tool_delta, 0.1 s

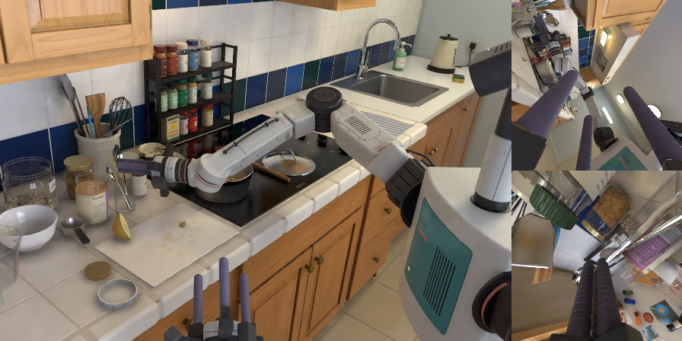R -315 574 1136, -98 7 17, 6 100 -3, 8. L -20 560 691, -10 -47 88, 5 -88 -47, 82. Camera 1618, 3 44 90, 100 -8 0

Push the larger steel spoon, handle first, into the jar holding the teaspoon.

R500500501498500500492 L500500500
